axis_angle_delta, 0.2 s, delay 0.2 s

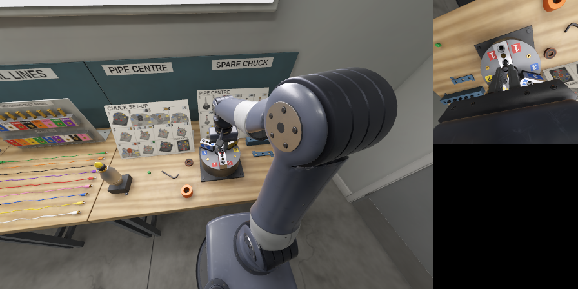R 414 86 187, -1 0 -100, -3 100 0, 14. Base. Head -5 50. Camera 17 147 699, 64 -6 -77, -9 -100 0

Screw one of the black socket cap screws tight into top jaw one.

position: 0.1 0.1 -3.1; gripper: 0.0
base: 0.0 0.0 0.0
